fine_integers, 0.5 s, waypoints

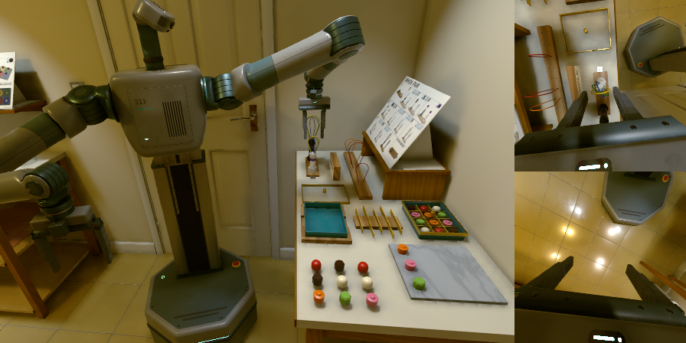R 465 -236 78, 0 0 -100, 0 100 0, 128. L -4 607 185, 8 -1 -100, -25 -97 -1, 62. Base. Camera 1152 160 635, -88 14 -45, 18 98 -6
46516,-23601,7828,-5,-31402,-34,12800,-412,60673,18540,31113,-4021,1208,6153,0,0,0

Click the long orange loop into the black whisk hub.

46519,-23670,7807,-9,-31412,-55,12800,-232,69584,21604,31498,-4445,813,8830,3,3,-3
